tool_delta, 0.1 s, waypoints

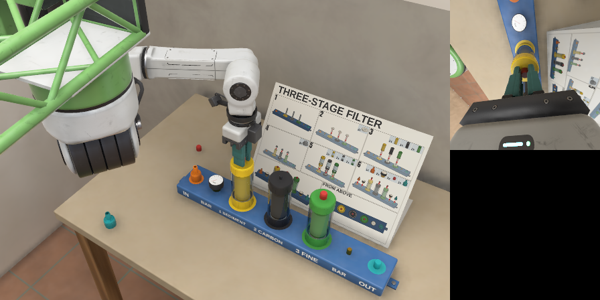R 17 806 850, 0 100 0, 57 0 82, 15. Base. Camera 1002, -2 68 74, 100 3 0

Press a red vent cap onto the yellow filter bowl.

R500500498500500500516 B500500500
